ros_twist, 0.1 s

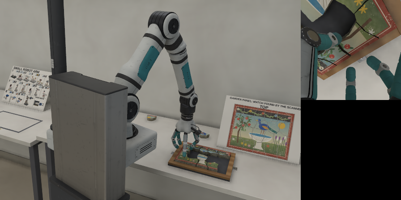R 477 -69 70, 1 -1 -100, -20 98 -1, 56, tips 0 -36 147, 113 -37 129, 21 29 147, -21 29 147, -113 -37 129. Base. Camera -648 -639 746, 77 55 -33, 59 -80 5

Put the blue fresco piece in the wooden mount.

twist: {linear: {x: 0.120, y: 0.012, z: 0.027}, angular: {x: -0.01, y: 0.00, z: -0.98}}
gripper: {position: 0.056}
thumb: {thumb_x: 0.000, thumb_y: 0.000, thumb_z: 0.000}
index: {index_x: 0.000, index_y: 0.000, index_z: 0.000}
middle: {middle_x: 0.000, middle_y: 0.000, middle_z: 0.000}
ring: {ring_x: 0.000, ring_y: 0.000, ring_z: 0.000}
little: {little_x: 0.000, little_y: 0.000, little_z: 0.000}
cmd_vel: {linear: {x: 0.000, y: 0.000}, angular: {z: 0.00}}
